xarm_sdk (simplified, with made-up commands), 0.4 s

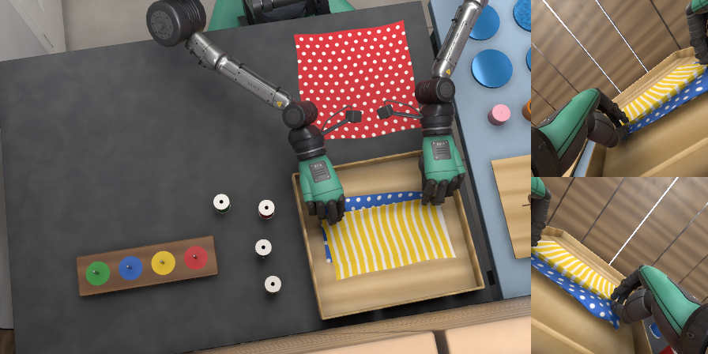R 694 -108 38, 58 2 -82, 82 1 58, 0, tips 15 32 123, 23 47 124, 5 44 123, -10 43 57, -22 41 51. L 712 89 33, 57 -11 -82, -80 16 -58, 0, tips 16 -30 123, 23 -45 124, 5 -43 123, -10 -42 57, -22 -41 52. Base. Camera 879 -313 1327, -23 7 -97, 27 96 1
right.set_servo_cartesian([693.7, -107.7, 37.6, 144.6, -0.3, 91.1])
right.set_gripper_position(0)
right.move_thumb(15.3, 31.8, 123.2)
right.move_index(23.0, 46.6, 124.3)
right.move_middle(5.4, 44.4, 123.4)
right.move_ring(-10.2, 42.5, 57.0)
right.move_little(-22.1, 41.1, 51.5)
left.set_servo_cartesian([711.9, 89.2, 33.3, -144.7, 0.0, -101.0])
left.set_gripper_position(0)
left.move_thumb(16.4, -30.5, 123.2)
left.move_index(23.3, -45.2, 123.9)
left.move_middle(5.0, -43.1, 122.7)
left.move_ring(-9.9, -42.3, 57.1)
left.move_little(-21.8, -41.4, 51.8)
base.move(0.0, 0.0, 0.0)

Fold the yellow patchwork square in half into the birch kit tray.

right.set_servo_cartesian([690.2, -107.1, 33.6, 145.1, -0.3, 91.2])
right.set_gripper_position(161)
right.move_thumb(15.1, 30.9, 124.3)
right.move_index(23.7, 63.9, 125.3)
right.move_middle(6.3, 64.5, 125.3)
right.move_ring(-10.2, 40.6, 64.5)
right.move_little(-21.2, 39.7, 57.3)
left.set_servo_cartesian([709.1, 90.0, 28.2, -145.5, 0.2, -101.0])
left.set_gripper_position(167)
left.move_thumb(14.5, -29.6, 124.7)
left.move_index(23.5, -64.2, 125.5)
left.move_middle(6.4, -64.2, 125.0)
left.move_ring(-9.9, -40.1, 65.1)
left.move_little(-20.7, -39.6, 58.4)
base.move(-0.1, 0.1, 0.0)
